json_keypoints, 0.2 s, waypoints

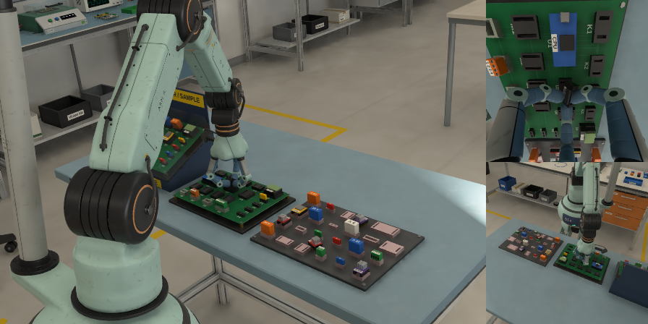R 458 234 28, 0 2 -100, 86 -52 -1, 8, tips 0 -14 131, 10 5 130, -11 6 130. Base. Camera -464 -789 740, 62 66 -43, 69 -71 -9
{"arm": {"points": [457.5, 232.0, 148.4, 445.3, 241.2, 28.5, 469.7, 226.5, 28.3], "thumb": [0.0, -13.7, 130.6], "index": [9.7, 5.2, 129.8], "middle": [-10.5, 5.6, 129.8]}, "base": [0.0, 0.0, 0.000]}

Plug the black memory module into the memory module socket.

{"arm": {"points": [457.6, 232.0, 149.9, 448.9, 239.0, 30.0, 466.1, 228.7, 29.8], "thumb": [0.0, -11.2, 129.6], "index": [6.3, 3.7, 128.3], "middle": [-7.0, 4.1, 128.3]}, "base": [0.2, 0.0, 0.000]}
